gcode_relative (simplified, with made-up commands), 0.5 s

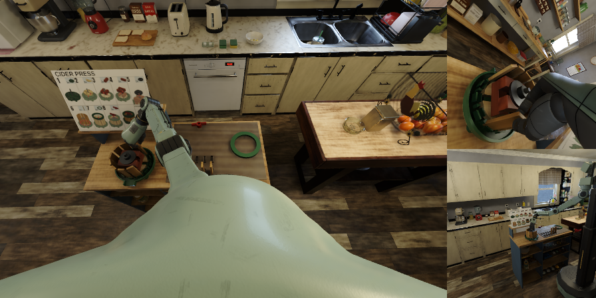R 559 485 968, 12 33 -94, -81 57 9, 0, tips 19 43 148, 22 66 150, 8 54 76, -14 51 67. Base. Camera 97 2 1743, 50 1 -87, 3 -100 0

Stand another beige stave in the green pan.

G91 G1 X0.3 Y0.1 Z-5.0
